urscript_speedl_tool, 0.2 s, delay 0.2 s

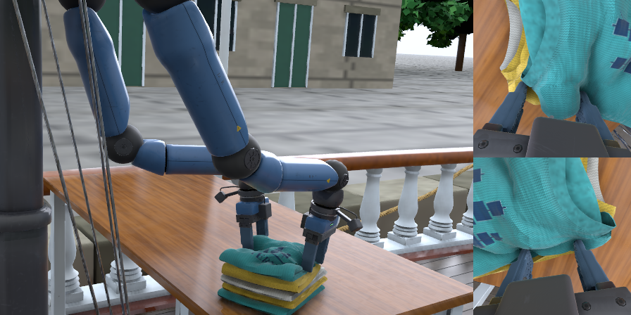R 216 518 1345, -11 99 6, 50 0 86, 59. L 79 518 1433, 13 99 -9, -51 -1 -86, 68. Base. Camera 612, 1 20 98, 100 -6 0

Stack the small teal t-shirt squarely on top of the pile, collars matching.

speedl(in_tool([0.000, 0.005, 0.001, 0.00, 0.00, 0.00]), a=5) # right
rq_move(94) # right
speedl(in_tool([0.003, -0.001, 0.000, 0.00, 0.00, 0.00]), a=5) # left
rq_move(71) # left
set_base([0.000, 0.000, 0.00])
